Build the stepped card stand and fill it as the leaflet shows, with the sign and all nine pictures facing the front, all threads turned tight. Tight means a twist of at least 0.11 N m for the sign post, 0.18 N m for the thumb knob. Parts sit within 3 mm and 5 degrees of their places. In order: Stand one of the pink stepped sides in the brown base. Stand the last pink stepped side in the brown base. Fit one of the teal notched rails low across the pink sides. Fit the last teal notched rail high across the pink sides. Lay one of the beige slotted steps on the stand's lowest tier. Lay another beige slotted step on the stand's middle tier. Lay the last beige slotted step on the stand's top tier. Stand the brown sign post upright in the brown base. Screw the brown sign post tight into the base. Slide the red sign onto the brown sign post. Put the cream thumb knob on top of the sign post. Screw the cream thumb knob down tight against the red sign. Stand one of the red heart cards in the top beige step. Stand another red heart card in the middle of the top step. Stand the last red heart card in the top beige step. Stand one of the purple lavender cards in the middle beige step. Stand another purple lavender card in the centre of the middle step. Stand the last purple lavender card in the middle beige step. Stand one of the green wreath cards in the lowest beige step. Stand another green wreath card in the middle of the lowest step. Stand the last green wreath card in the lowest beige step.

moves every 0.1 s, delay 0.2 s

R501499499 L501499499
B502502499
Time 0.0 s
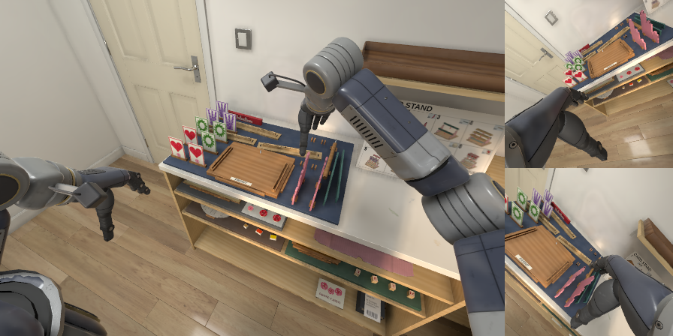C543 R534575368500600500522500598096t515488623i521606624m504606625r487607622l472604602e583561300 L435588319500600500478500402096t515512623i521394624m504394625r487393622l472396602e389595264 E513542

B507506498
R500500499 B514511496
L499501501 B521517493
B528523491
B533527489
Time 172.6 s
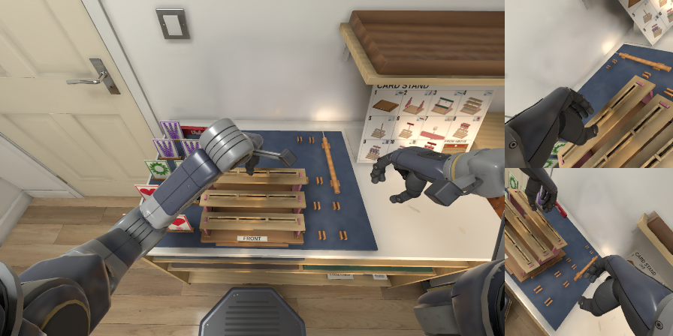C555 R573596310500600499471501596035t515522624i524572625m506572625r490540566l479539560e606606249 L501612337501600501476501403022t515472624i521434626m504435625r488434622l472432609e438612292 E500554

Lt501526498i502476497m502474500r502518453l507526462
Lt500519497m502480497r501507466l503512462
Li501494499r500500482l500502475
Li500496499r500499495l500500492
Lr500499497l500500498
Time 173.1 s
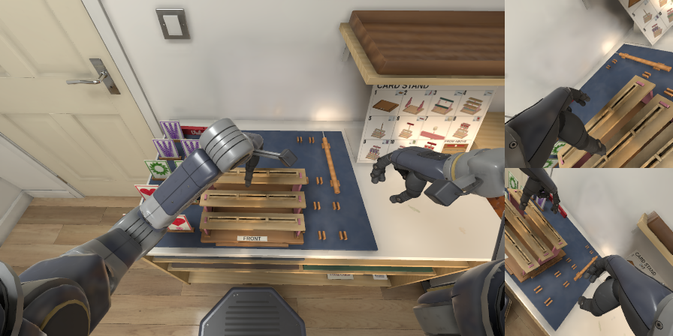C555 R573596310500600499471501596035t515522624i524572625m506572625r490540566l479539560e606606249 L501612337501600501477501403095t515508624i523398625m506399627r490461572l479462571e438612292 E500554

Rt500498500i500502500 Ll500500498
Rt500492502i500509502m500505502r500500503l500499501
Rt500480502i499519502m499516502r499502526l502497513
Rt500476500i497527499m498521502r497528551l499509537
Rt500477497m498525499r497560548l493542546
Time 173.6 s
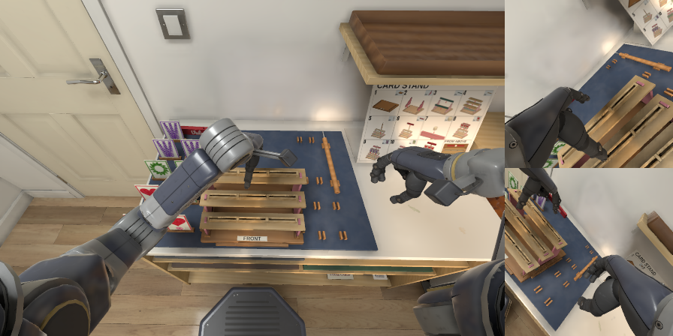C555 R573596310500600499471501596041t515519625i524576626m506574626r490540567l479539560e606606249 L501612337501600501477501403096t515512623i523397625m507394625r490460566l479461561e438612292 E500554

Rt500485497i498512497r499557525l491562527
Rm500511498r500537503l495548504
Rr500515498l500522494
Rl501510495
Rl500505497
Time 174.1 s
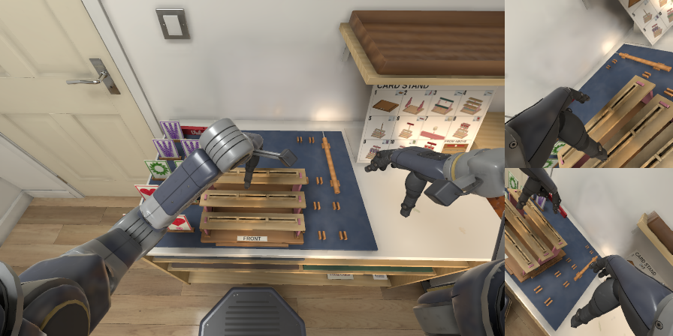C555 R573596310500600499471501596096t515489623i521605625m504604626r488600623l472594607e606606249 L501612337501600501477501403096t515512623i523397625m507394625r490460566l479461560e438612292 E500554

Rl500503498
Rt500505501i500499500m500498500r500498500l500501500 Lt500495501i501500500m500502500
R499501501501501500500t500514501i500490501m500490500r500490500l500494503 L495499498t500485501i500508500m500511500
R499503504501503500500t500515501i500486501m500488500r500488500l500492504e501499497 L490497497t500484501i500510500m500513500
R499507509500507500500t500512500i500487500m500488500r500488500l500494503e505495496 L481495493500501500500t500487500i500509499m500512500
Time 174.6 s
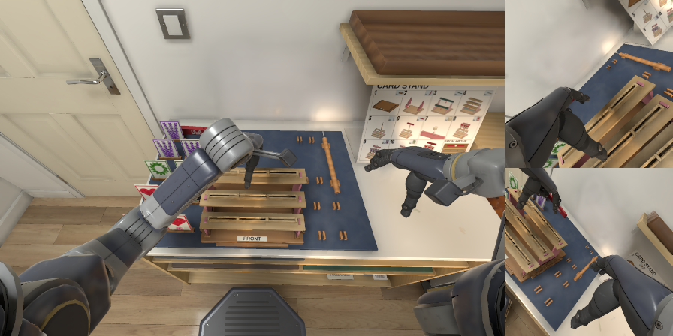C555 R573596310500600499471501596096t515489623i521605625m504606625r487606622l472604602e606606249 L501612337501600501476501403096t515511623i523398626m507394625r490460566l479461560e438612292 E500554

R500511516500511500500t500512500i500489500m500488500r500488500l500494503e506494497 L472493490t500487500i500509499m500512500
R500514521500514500500t500513500i500488500m500488500r500488500l500487503e505494500 L463492487500501500500t500486500i500511500m500512500e480506484
R500517525500517500500t500513500i500488500m500488500r500488500l500482502e501498506 L455490485500502500500t500487500i500512500m500512500
R499518527501518499500t500511500i500488500m500488500r500488500l500486501e496503513 L452489483t500496500i500512500m500512500
R499518527501519499500t500502500i500495500m500489500r500494500l500496500e494505517 L452489483499502500500t500498500i500505500m500505500
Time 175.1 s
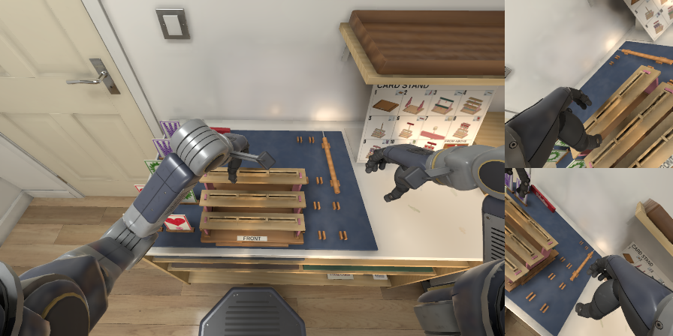C555 R574601318500600499487501599058t515512624i521584626m504586625r487585622l472590609e607604248 L489609333501600501475501403057t515487624i523415625m507415625r490460566l479461560e431614286 E500554

R500518527501519500500t500502500i500496500m500495500r500495500l500496500e493504519 L452489484t500498500i500505500m500505500
R500517528501518500500t500499500m499500500r500497500 L452489484499502501500
R500515529501518500500t501507499i500495499m500500499r500497500 L452489483t500497500l500500499e478498482
R500514530501518499500t500500499i500499500m500499500 L452489483500502501500t500501500e467492480
R500513530500519499500t500506499i500497500m500497500 L451489484500502500500t500499500e461488476
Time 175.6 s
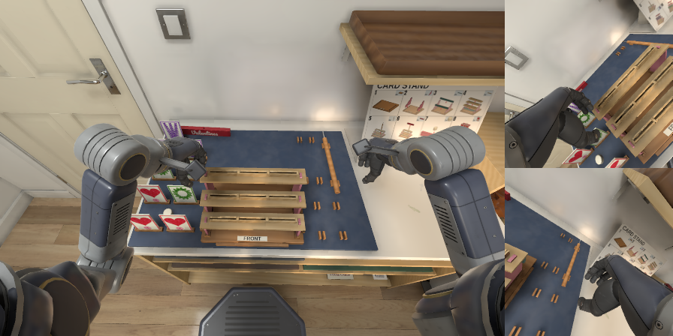C555 R574611334500600499522501598037t515520625i521572625m504573625r487573622l472575609e605606257 L463603325501600501472501404038t515480624i523427625m506427625r490460566l479461560e422617274 E500554

R500512531500519500500t500499500i500501500m500501500 L452489484499502500500e460485472
R500512531501518500500t500499501m500499500 L456490485t500499500e465484470
R501512530501518499500 L463492486499501500500e472485471
R501512530501518499500m500499500 L473493490e480487477
R501513530501518500500 L483495494e488491486
